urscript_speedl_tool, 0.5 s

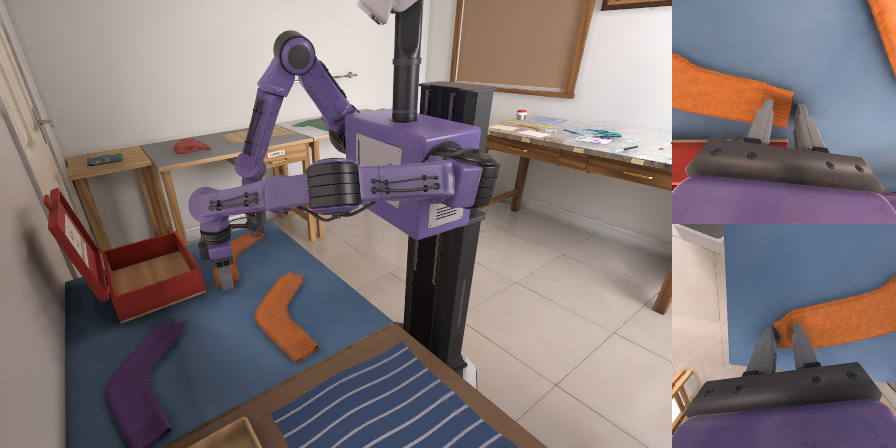R -268 533 1036, -3 100 -4, -55 -4 -83, 26. L -299 533 770, -2 100 3, 36 3 -93, 31. Base. Camera 547, -2 45 89, 100 4 0

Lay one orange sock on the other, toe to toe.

speedl(in_tool([-0.001, 0.021, 0.000, -0.01, 0.00, 0.00]), a=5) # right
rq_move(226) # right
speedl(in_tool([0.000, -0.016, -0.002, 0.02, 0.01, 0.00]), a=5) # left
rq_move(236) # left
set_base([0.000, 0.000, 0.000])
